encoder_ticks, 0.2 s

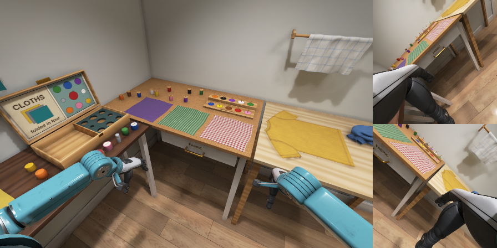R joints 55 19 -68 85 20 -73 61, 562 -78 862, 0 0 -100, 100 0 0, 96, tips 15 -12 123, 21 106 124, 4 106 125. L joints -15 46 7 112 37 -54 13, 390 411 823, 0 0 -100, -100 0 0, 96, tips 15 12 123, 21 -106 124, 4 -106 125. Torso joints 345. Base. Head 28 37. Camera 132 41 1415, 70 37 -61, 47 -88 0
2679,2267,1279,3012,2276,1220,2747,96,15,-12,123,21,106,124,4,106,125,1879,2567,2128,3321,2469,1437,2201,96,15,12,123,21,-106,124,4,-106,125,345,0,0,2048,2366,2473

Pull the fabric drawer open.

2703,2279,1291,3062,2293,1173,2746,96,15,-12,123,21,106,124,4,106,125,1869,2573,2141,3338,2471,1438,2208,96,15,12,123,21,-106,124,4,-106,125,323,0,0,2048,2366,2473
